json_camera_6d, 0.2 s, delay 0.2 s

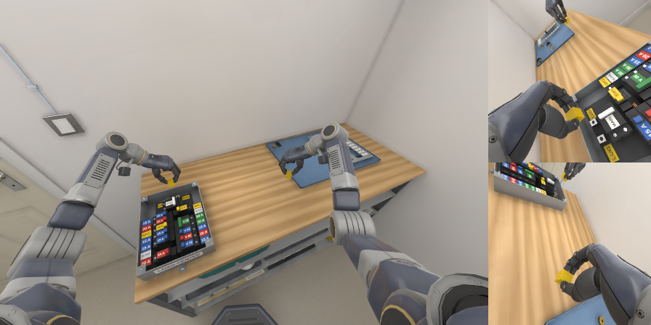R 199 42 717, 0 73 68, -95 -21 22, 17, tips 15 31 124, 22 62 125, 6 63 125, -10 43 56, -22 42 51. L -310 74 683, 0 73 68, -93 26 -27, 17, tips 15 -30 124, 23 -63 125, 6 -62 125, -10 -43 56, -22 -41 51. Base. Head -3 43. Camera 673, 0 -73 -68
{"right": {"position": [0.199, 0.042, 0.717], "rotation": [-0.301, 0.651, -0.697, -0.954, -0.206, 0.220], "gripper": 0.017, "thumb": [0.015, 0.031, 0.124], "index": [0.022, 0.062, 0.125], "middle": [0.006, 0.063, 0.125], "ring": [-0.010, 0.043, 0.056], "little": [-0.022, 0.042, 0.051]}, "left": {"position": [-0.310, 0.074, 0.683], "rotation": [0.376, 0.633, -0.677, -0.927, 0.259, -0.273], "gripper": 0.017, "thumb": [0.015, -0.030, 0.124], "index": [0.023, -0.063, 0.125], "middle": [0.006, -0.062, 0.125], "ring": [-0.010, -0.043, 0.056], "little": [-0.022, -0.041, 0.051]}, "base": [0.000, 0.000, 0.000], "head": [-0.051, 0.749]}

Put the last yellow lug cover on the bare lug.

{"right": {"position": [0.199, 0.042, 0.716], "rotation": [-0.301, 0.651, -0.697, -0.954, -0.206, 0.220], "gripper": 0.002, "thumb": [0.018, 0.061, 0.112], "index": [0.020, 0.044, 0.118], "middle": [0.005, 0.052, 0.120], "ring": [-0.010, 0.043, 0.056], "little": [-0.021, 0.041, 0.051]}, "left": {"position": [-0.309, 0.116, 0.722], "rotation": [0.285, 0.651, -0.703, -0.959, 0.197, -0.206], "gripper": 0.001, "thumb": [0.020, -0.072, 0.102], "index": [0.020, -0.042, 0.116], "middle": [0.005, -0.041, 0.114], "ring": [-0.010, -0.042, 0.056], "little": [-0.021, -0.041, 0.051]}, "base": [0.000, 0.000, 0.000], "head": [-0.051, 0.749]}
